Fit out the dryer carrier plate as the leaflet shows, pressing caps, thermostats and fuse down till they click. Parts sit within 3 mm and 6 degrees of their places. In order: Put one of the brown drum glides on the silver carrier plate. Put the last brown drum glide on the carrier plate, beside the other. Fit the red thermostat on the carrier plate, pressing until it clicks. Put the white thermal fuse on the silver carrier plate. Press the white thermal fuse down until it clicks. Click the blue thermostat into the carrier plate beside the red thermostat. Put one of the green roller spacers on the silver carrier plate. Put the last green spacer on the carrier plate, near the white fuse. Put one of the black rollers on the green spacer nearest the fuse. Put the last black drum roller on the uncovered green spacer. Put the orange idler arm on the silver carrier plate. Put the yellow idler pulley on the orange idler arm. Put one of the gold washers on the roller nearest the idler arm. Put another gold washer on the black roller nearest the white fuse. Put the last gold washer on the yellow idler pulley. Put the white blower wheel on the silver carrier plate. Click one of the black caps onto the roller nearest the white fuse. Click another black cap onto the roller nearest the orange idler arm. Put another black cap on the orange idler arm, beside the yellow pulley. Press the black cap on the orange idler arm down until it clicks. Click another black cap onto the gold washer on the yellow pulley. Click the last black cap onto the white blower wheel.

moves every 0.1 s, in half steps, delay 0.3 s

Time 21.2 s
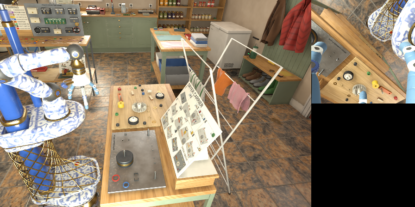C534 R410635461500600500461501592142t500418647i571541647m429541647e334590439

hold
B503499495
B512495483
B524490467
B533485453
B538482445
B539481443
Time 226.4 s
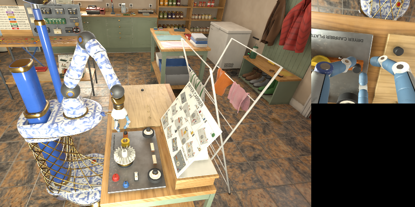C534 R454688467500600500530500596032t500476647i521512646m479512648e410573509

R475508555502526502500e470490509
R484504536502514502500e483496503
R493502517502506502500
hold
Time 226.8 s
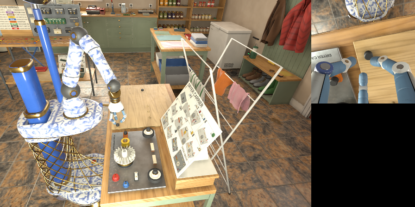C534 R446690484501600499555500584032t500476647i521512647m480512647e398569514

hold
hold
R500508498
R505518495
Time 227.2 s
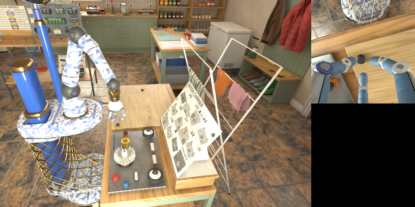C534 R445691488499600500559500581032t500476647i521512647m480512647e396568515

R505530493
R505538493
R503532496
R500522498500502498500t500504500i498499500m502498500
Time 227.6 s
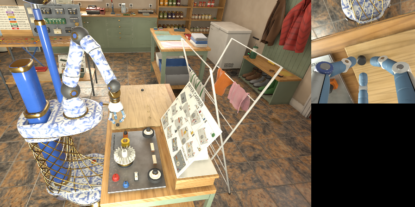C534 R445693487499600500559500581032t500476647i521512647m480512647e399569516

Rt500506500i496498500m504497500
Rt500506500m504497500
Rt500505500i496498500m505497500
Ri496497500m504498500
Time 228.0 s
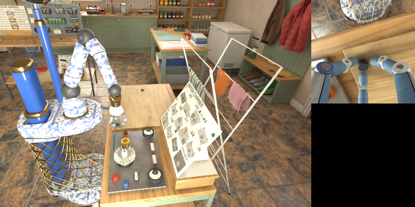C534 R446700486499600500559500581030t500478647i520512647m480511647e406572517

R500500500t500505498i495497498m506497498
R500498500t500509496i491494495m510494495
R502484498t500507496i493496496m508495495
R506468491500502500500t500505498i495497498m506496497
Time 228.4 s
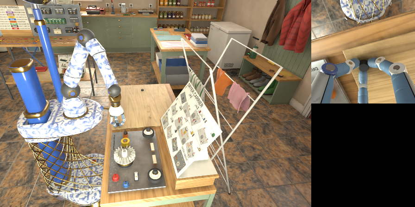C534 R446699486500600500559500581020t500483647i516509647m484509647e406572517

R516454462500508500500t500504498i496498498m505497497
R532448430500514500500t500505498i495497498m506496497
R542450405500518500500i493497497e532512489
R548456392500518500500t500506497i492496496m507495496
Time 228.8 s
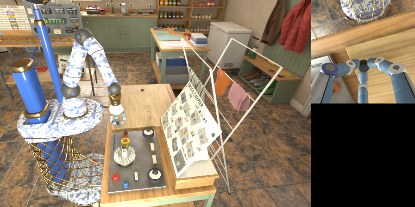C534 R446695485500600501560500580017t500485646i515509646m485508646e403571516

R551464387498518500500
R549468384498518500500
R543472396498516500500t500507497m508495496
R537478411498514500500t500508497i492495496m510494495
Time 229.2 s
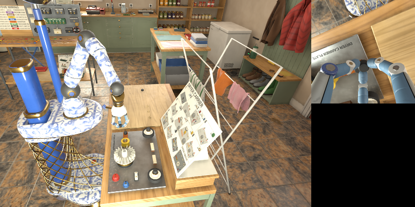C534 R455685465500600501569499572017t500485646i515509646m485508646e408573513

R527486435498510500500i491495496e540526476
R517490460500506498500e525518486
R509494483e509508493
Rt500507497i492495496m508495496e500500498
